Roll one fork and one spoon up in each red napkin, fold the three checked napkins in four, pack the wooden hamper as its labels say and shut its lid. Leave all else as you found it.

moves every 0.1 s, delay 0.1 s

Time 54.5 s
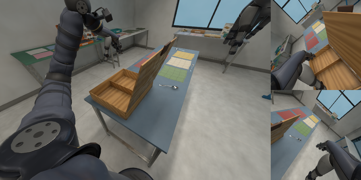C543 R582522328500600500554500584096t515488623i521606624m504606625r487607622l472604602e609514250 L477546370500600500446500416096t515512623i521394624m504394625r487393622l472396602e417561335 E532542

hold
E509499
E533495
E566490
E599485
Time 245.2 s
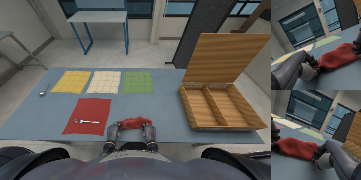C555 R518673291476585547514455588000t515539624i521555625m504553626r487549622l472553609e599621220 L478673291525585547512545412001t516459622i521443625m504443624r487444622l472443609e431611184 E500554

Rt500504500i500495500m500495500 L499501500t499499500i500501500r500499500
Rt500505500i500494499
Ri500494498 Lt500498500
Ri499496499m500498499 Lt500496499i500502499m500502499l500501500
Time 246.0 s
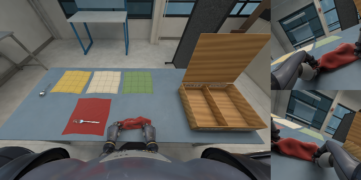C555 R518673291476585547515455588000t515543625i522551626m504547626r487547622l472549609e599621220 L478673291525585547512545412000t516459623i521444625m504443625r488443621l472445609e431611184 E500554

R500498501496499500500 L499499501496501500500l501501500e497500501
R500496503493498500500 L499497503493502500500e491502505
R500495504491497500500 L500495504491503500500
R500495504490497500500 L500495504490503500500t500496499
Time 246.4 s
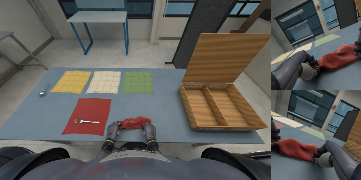C555 R518672291476588540513462591000t515543625i522551626m504547626r487547622l472549609e600620221 L477672292526588541511539409000t516459623i521444625m504444625r488443621l473446609e429611185 E500554

R500494504489497500500 L499495505488504500500
R500494505488496500500e508498517 L500495505487504499500
R500495506486496500500e508498521 L501495505486504499500t500495498
R501496507486496500500t500501500i499499500m500503500r500504500l500502500e506498522 L501496505486504500500
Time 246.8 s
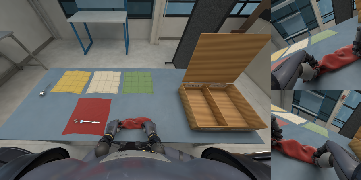C555 R518670292474594524508478597000t515543625i522551626m504547626r487547622l472549609e603619225 L478670293527593523506522403000t516459623i521444625m504444625r488443621l473446609e414614198 E500554

R501497507485496500500l500504500e505498524 L500497506485504500500
R500497507484495500500t500502499 L500497507484504500500
R499497508484495499500t500504498i500497498m500500499 L500497508484505501500
R500498509484496499500t501505498i500496498 L501498509484505501500
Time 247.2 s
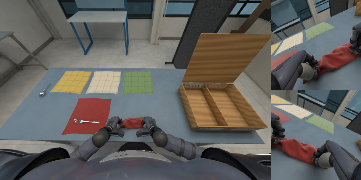C555 R518669294473596500502500600000t515542625i521552626m504550626r487551622l472553609e605619235 L478669295527596500500500400000t516458623i521443625m504444624r488443621l473446609e405616214 E500554

R500499509483496499500t501509497i499495498m500499499 L500499509483505500500
R500499509483495500500t501511496i499493498m500498499 L500499509483505500500
R499499509483495500500 L500499509483505501500
R500500509484496499500t501509497 L501500509483504501500
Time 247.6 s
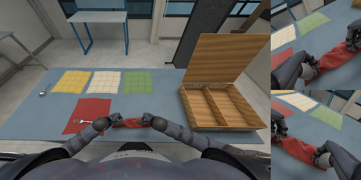C555 R518668297474593475495524597000t515544624i521552626m504550625r487551622l472553609e605618247 L478668298525594475492476403000t516458623i521443625m504444624r488443621l473446609e402619230 E500554

R500501508484496499500t501508498i499494498 L501500509484504501500
R500501508484496499500t501507498 L501501509485504501500
R499502507485496498500t501507498i499495498m500499500 L501502508485503501500
R499503507486496498500t501505498 L501502507485503502500
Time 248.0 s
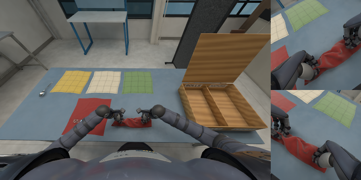C555 R518668300478585453490546588000t514544624i521552626m504550625r487551622l472553609e602618258 L478668300521585452488454412000t516458623i521443625m504444624r488443621l473446609e406621244 E500554

R499503507486497499500t502510496i499491497m500494499r500496500l501496500 L500502507486503502500
R500503506487497499500 L500503507488503501500e505498527
R500503506488497499500 L500503506489503501500e504496525
R500503506490498499500m501496498 L500503505489503501500
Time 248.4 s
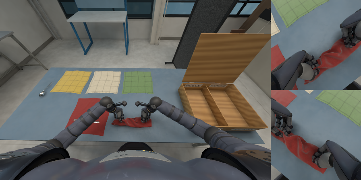C555 R518669302482574435487563576000t514543624i521551626m503547626r487547622l473550609e597617266 L478669303517575435485437424000t516458623i521443625m504444624r488443621l473446609e410621255 E500554

R499503505491498499500i500492497l500499500 L501503505490502501500
R500503503492498498500 L500503504493502501500
L500501502496501501500
hold
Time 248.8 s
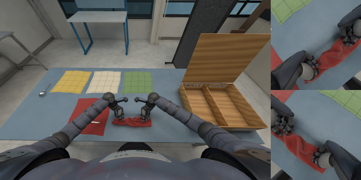C555 R518670303485565426486573567000t515543624i522551626m504547625r487547622l473549609e592617272 L478670304513566426484428433000t516458623i521443625m504444624r488443621l473446609e413621262 E500554

R500500499500500500500 L500500499500500500500
hold
hold
hold
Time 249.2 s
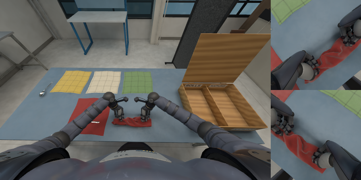C555 R518670303486565426486573567000t515543624i522551626m504547625r487547622l473549609e592617272 L478670304513565426484427433000t516458623i521443625m504444624r488443621l473446609e414621263 E500554

hold
hold
R500500500
hold
hold
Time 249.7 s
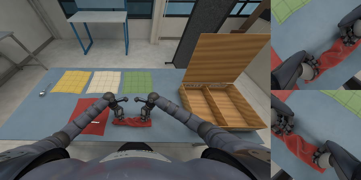C555 R518670303485565426486573567000t515543624i522551626m504547625r487547622l473549609e592617272 L478670304513565426484427433000t516458623i521443625m504444624r488443621l473446609e414621263 E500554

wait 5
Rt502521492i498487495m501494497 L500500501t500497499l500499500
Rt505534482i497480490m501490494 L500499503t499503500i500499500m500498500r500497500l499495500
Rt506540475i497475487m501488492 L500499504t499509502i500495501m500493501r500494501l500493500
L500499504t499509502m500494501l500493500
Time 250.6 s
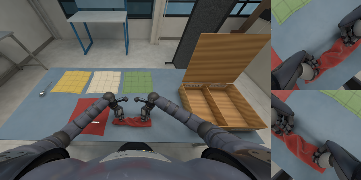C555 R518670303485565426486573567000t515545624i522551626m505547626r487547622l473549609e592617272 L478670305513565426484427433000t516459623i521444625m504444624r488443621l473444609e414621264 E500554

Rm501488493 L500499504t500512501i500490500m500491500r500492500l500489500
R500499500501500500500t507536477 L500498504t500505500i500496500m500497500r500496500l500494500
R500496502503501500500t505526485i498482491m501493495r500502500l499502500 L500495504503499500500t500507500i500494500m500493500r500493500l500493500
R501492503506501500500t503508496i499494497m501500498r500505500l499505500 L500492505507499500500t500504500r500497500
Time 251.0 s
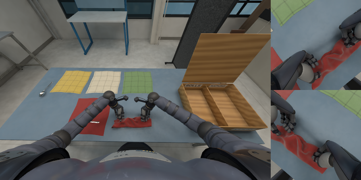C555 R518670303485565426486573567000t514548623i521551626m504547625r487547622l473549609e592617272 L478670306513565425484427433020t515470624i521436625m504436625r488435621l472434609e414621265 E500554

R501489504509501499500t502490501i500508500m501508499r501506498l499511501 L498490505509498501500t500505500i500495500m500495500r500495500l500495500
R502488505511502499500t501492502i500502500m500506501r500506500l500505500e510495500 L497488506511498501500
R502486506512503499500t500487502i500507500m500510501r500509500l500509500 L496487507512498501500t500504500i500496500m500497500r500496500l500496500
R503485508513503499500t500493501i500503500m500506501r500506501l501504499 L494487507513498501500t500504500i500497500m500496500r500497500l500496500
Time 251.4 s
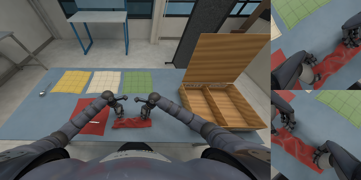C555 R518666306485574435488564576000t515542623i521556626m504553624r488553621l472557610e595616271 L477666309514574435486436424031t515476624i521430625m504430625r488429622l472428609e412620263 E500554

R503485508514502499500t500491500i500508499m500509500r500509500l501508500 L493486507514497501500t500504500i500496500m500496500r500496500l500496500
R505486508514502499500t500497500i500502500m500503500r500503500l500503500 L491486507514497501500t500504500i500497500m500496500r500497500l500496500
R506486508514503498500t500492500i500508500m500508500r500508500l500508500 L490487508514498502500t500504500i500496500m500497500r500496500l500496500
R507486509515502497500t500497500i500503500m500503500r500504500l500504500 L488487508515498504500t500504500i500497500m500497500r500497500l500497500
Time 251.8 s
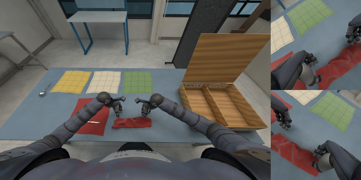C555 R520660310484586452492547588015t515532624i521562625m504562625r488562621l473564609e600614270 L474660313516586452490453412041t515481624i521425625m504425625r488425622l472423609e406618259 E500554

R510486509515501496500t500491500i500509500m500509500r500509500l500509500 L485487508515498504500t500504500i500496500m500497500r500496500l500497500
R513487509515501495500t500497500i500503500m500503500r500503500l500502500 L482487508515498504500t500504500i500497500m500496500r500497500l500497500
R517488509514502495500t500490500i500509500m500509500r500509500l500509500 L478487508515499505500t500504500i500496500m500496500r500497500l500496500
R520489509514502495500t500497500i500502500m500502500r500502500l500502500 L476488507514499505500t500503500i500497500m500497500r500497500
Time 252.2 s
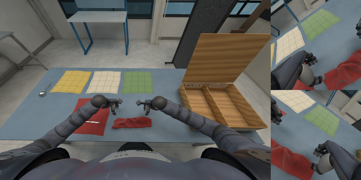C555 R525655315488596473497527596030t515525624i521570626m504570625r488570622l472572610e603613268 L468655318512596473495473404050t515486624i521421625m504421625r488420622l472418609e400616255 E500554

R522490509514501495500t500490500i500509500m500509500r500509500l500509500 L474490506513499504500t500503500i500497500m500497500r500497500l500497500
R522491509513501496500t500497500i500502500m500502500r500502500l500502500 L474491506513499504500t500503500i500497500m500497500r500496500l500497500
R522492508512501496500t500491500i500509500m500509500r500509500l501507500 L474492506512499504500t500503500i500497500m500497500
R521492507511501496500t500498500i500502500m500502500r500502500l500502499 L475493505511499504500t500503500i500497500m500497500r500497500l501498500
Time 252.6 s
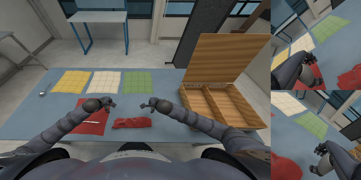C555 R534650319495600493500507600045t515517624i521577626m504577625r488577622l472579610e610609264 L457650321505600493498493400057t515489624i521417625m504417625r488416622l472414609e392610248 E500554

R519494507509501497500t500492500i500508500m500508500r500508500l500508499 L477494504509499503500
R516496506507501498500e513490494 L481495503507499503500
R510498503505500498500l500505500 L489497502505500502500
R504499501502500499500l500501500
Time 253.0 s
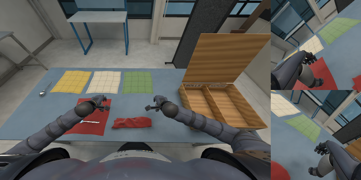C555 R542648323499600507502493600060t515509625i521584626m504584625r488585622l472587609e616605260 L447648324501600507499507400063t514492624i521414625m504414625r488414622l473412609e385604242 E500554

L500500500500500500500
hold
L500500500
B500500503
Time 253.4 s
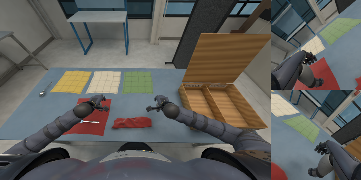C555 R543647323500600509502491600063t515508625i521586626m504586625r488586622l472588609e617605260 L446647324500600509499509400063t514492624i521414625m504414625r488414622l473412609e385604241 E500554

B500500509
B500500517
B500500524
R498500500 B500500530
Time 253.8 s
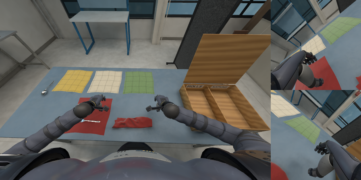C555 R543647323500600509502491600063t515508625i521586626m504586625r488586622l472588609e617605260 L446647324500600509499509400063t515492624i521414625m504414625r488414622l473412609e384604241 E500554

L499500500 B500500536
B500500542
L499500499 B500500548
B500500554
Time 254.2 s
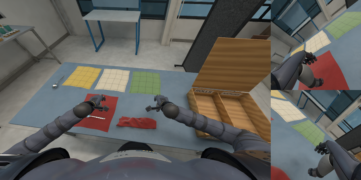C555 R543648323500600509502491600063t515508625i521586626m504586625r488586622l472588609e617605260 L446647324500600509499509400063t515492624i521414625m504414625r488414622l473412609e384603241 E500554

B500500559
B500500564
B500500568
B500500572
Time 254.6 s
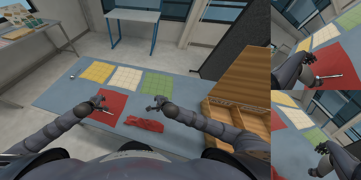C555 R543648323500600509502491600063t515508625i521586626m504586625r488586622l472588609e617605260 L445647324500600509499509400063t515492624i521414625m504414625r488414622l473412609e384603241 E500554

R499499500 B499500575
B499500578
L499500499 B500500581
R500500500500499500500 L499500499500499500500 B500500584
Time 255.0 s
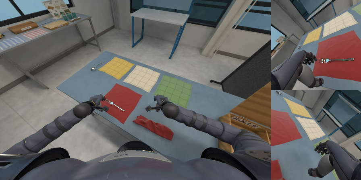C555 R543647323500600509502491600063t515508625i521586626m504586625r488586622l472588609e616605260 L445647324500600509499509400063t515492624i521414625m504414625r488414622l473412609e384603241 E500554

B500500585
B500500585
B500500586
B500500586
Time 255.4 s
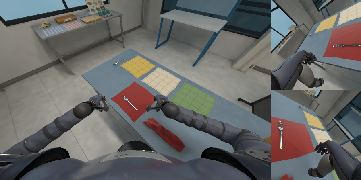C555 R543647323500600508501492600063t515508625i521586626m504586625r488586622l472588609e617605260 L445647324500600509500509400063t515492624i521414625m504414625r488414622l473412609e384603241 E500554

B500500585
B500500584
B500500582
B500500580
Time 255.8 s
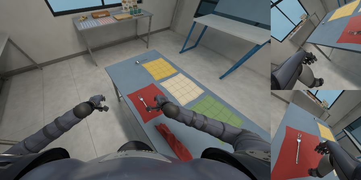C555 R543647323500600508501492600063t515508625i521586626m504586625r488586622l472588609e617605260 L445647324500600509500509400063t515492624i521414625m504414625r488414622l473412609e384603241 E500554

B499500577
B499500573
B500500569
L501500500 B500500565
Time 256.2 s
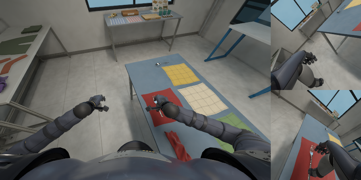C555 R543647323500600508501492600063t515508625i521586626m504586625r488586622l472588609e616605263 L445647324500600508500508400063t515492624i521414625m504414625r488414622l473412609e384603238 E500554

L501500501 B500500561
R501500500 B500500555
B500500550
B500500544
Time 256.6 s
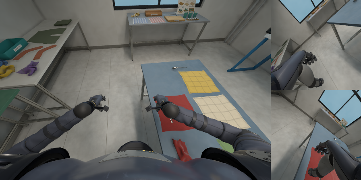C555 R543647323500600508501492600063t515508625i521586626m504586625r488586622l472588609e617605260 L445647324500600509500509400063t515492624i521414625m504414625r488414622l473412609e385604241 E500554

B500500538
L501500500 B500500531
R501500500500501500500 L501500500500501500500 B500500525
B500500519
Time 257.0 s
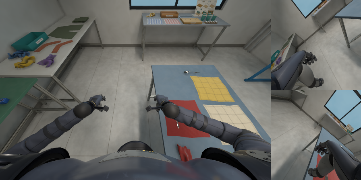C555 R543647323500600509501491600063t515508625i521586626m504586625r488586622l472588609e616605261 L445647324500600509500509400063t514492624i521414625m504414625r488414622l473412609e385604240 E500554

B500500512
R501500499 L501500501
B504500501
B513500499
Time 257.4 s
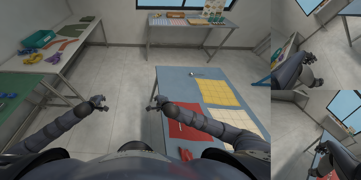C555 R543647323500600508502492600063t515508625i521586626m504586625r488586622l472588609e617605260 L446647324500600509499509400063t515492624i521414625m504414625r488414622l473412609e385604241 E500554

L500500501 B524500499
B534500499
B543500499
B551500499
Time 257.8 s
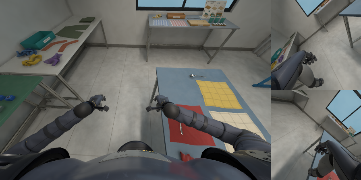C554 R543647323500600509502491600063t515508625i521586626m504586625r488586622l472588609e617605261 L446647325500600509499509400063t514492624i521414625m504414625r488414622l473412609e385604242 E500554

B557500499
B562500499
B566500499
B569500500
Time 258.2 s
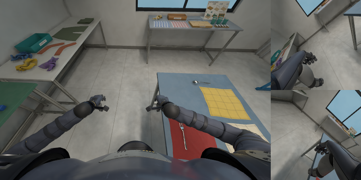C555 R543647323500600509502491600063t515508625i521586626m504586625r488586622l472588609e617605260 L446647325500600509499509400063t514492624i521414625m504414625r488414622l473412609e385604242 E500554

B569500500
B568500500
B564500500
B560500500
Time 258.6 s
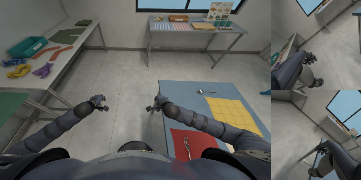C555 R543648323500600508502492600063t515508625i521586626m504586625r488586622l472588609e617605259 L446647324500600508499508400063t514492624i521414625m504414625r488414622l473412609e385604241 E500554

B554500500
B547500500
B538500500
B528500500
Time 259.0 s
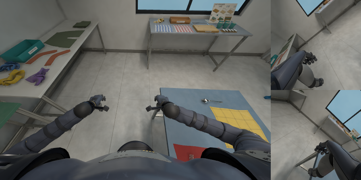C555 R543648323500600508502492600063t515508625i521586626m504586625r488586622l472588609e617605259 L446648324500600508499508400063t514492624i521414625m504414625r488414622l473412609e385604241 E500554

B518500500
hold
hold
hold
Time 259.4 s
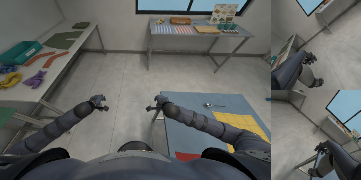C555 R543648323500600508502492600063t515508625i521586626m504586625r488586622l472588609e617605259 L446648324500600508499508400063t514492624i521414625m504414625r488414622l473412609e385604240 E500554

hold
hold
hold
hold
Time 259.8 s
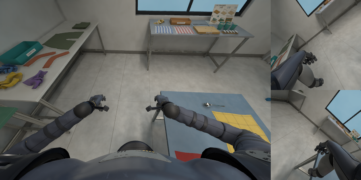C555 R543647323500600509502491600063t515508625i521586626m504586625r488586622l472588609e617605260 L446647324500600509499509400063t514492624i521414625m504414625r488414622l473412609e385604241 E500554

hold
hold
Rt500498500i499503500m500496499r500499500
Rt500493500i497509500m500479491r500487497l501494501
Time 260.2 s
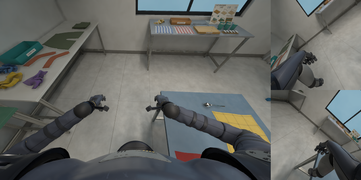C555 R543647323500600509502491600063t515508625i521586626m504586625r488586622l472588609e617605260 L446647324500600509499509400063t514492624i521414625m504414625r488414622l473412609e385604241 E500554

Rt500486500i495515499m501465473r501464482l504471498
Rt500483499i495515498m502467458r502457457l507452478
Rt501488498i497510498m502481465r502472452l505461458
Rr501492467l501484459
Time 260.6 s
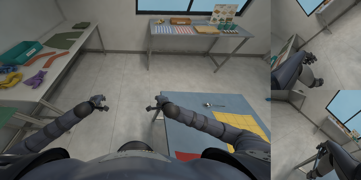C555 R543647323500600508502492600067t514493624i516601625m505550597r489548600l477555604e617605260 L446647324500600509499509400063t514492624i521414625m504414625r488414622l473412609e385604241 E500554

Rm500498493l500499477
Rm500500495
R501500500t500502501i500497501r500500499l501500495
R510500500l500501497
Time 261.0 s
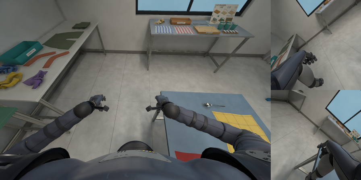C555 R543647323500600509502491600071t515488623i515606624m506543576r490540567l478538563e617605260 L446647324500600509499509400063t514492624i521414625m504414625r488414622l473412609e385604241 E500554

R520500500t500507501l500501497
R528500500499501500500t500505501i500496501r500500499
R532500501t500513502i500486503m500500498r500500498l501500498
R535501501t499505500i499493500m500500499r501500500l501500500
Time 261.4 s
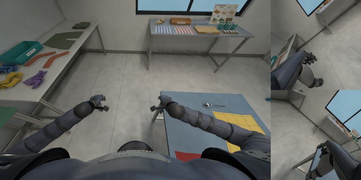C555 R551647323501600508502492600064t516494624i515602625m506544575r490540566l478539560e622600257 L446647324500600509499509400063t514492624i521414625m504414625r488414622l473412609e385604241 E500554

R538501502499500500500t499506499i499494499
R541502502499501500500i500497497m500500501r500500501
R542502503t500503499i500496497
R544503503499501501500t500505495i500494492
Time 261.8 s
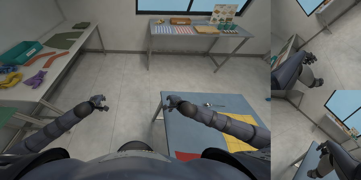C555 R567648323501600507503493600050t515502624i515591625m506544574r490540566l479539559e632587250 L446647324500600509499509400063t514492624i521414625m504414625r488414622l473412609e385604241 E500554

R546504503t500507490i500492488
R547504504499501500500t501510484i500496492
R548504504499501500500t501507488i501497492
R548505505499501500500t500505493i501496494
